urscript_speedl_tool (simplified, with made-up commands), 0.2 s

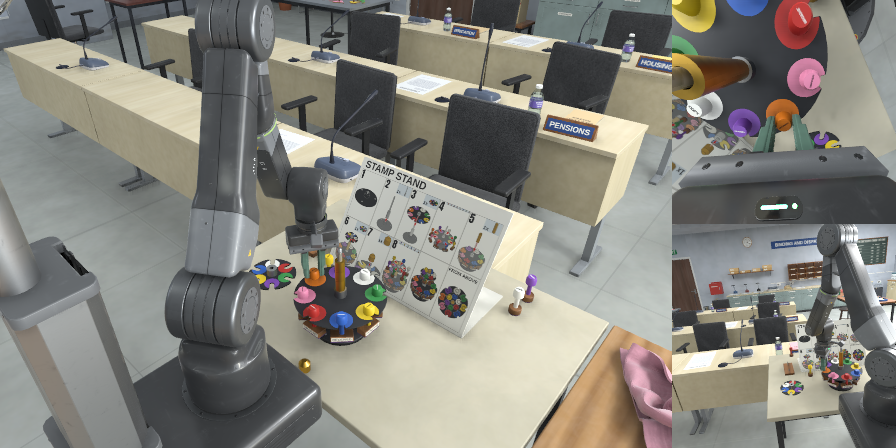R -64 735 918, 0 100 0, -97 0 -25, 24. Base. Camera 850, -1 55 83, 100 2 0

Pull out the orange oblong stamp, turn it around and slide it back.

speedl(in_tool([0.009, -0.004, 0.023, -0.01, -0.01, 0.00]), a=5)
rq_move(168)
set_base([0.000, 0.000, 0.00])
